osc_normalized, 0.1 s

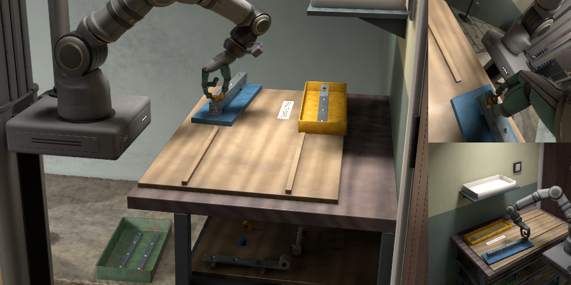R 356 169 85, 0 0 -100, -94 -35 0, 14, tips 10 21 104, 14 58 105, 6 36 63. Base. Camera 714 -1591 622, -19 92 -35, 98 20 0

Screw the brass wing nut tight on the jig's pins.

[-0.002, 0.000, -0.002, -0.006, 0.001, -0.034, 1.00, 0.000, 0.000, 0.000, 0.000, 0.000, 0.000, 0.000, 0.000, 0.000, 0.000, 0.000, 0.000]
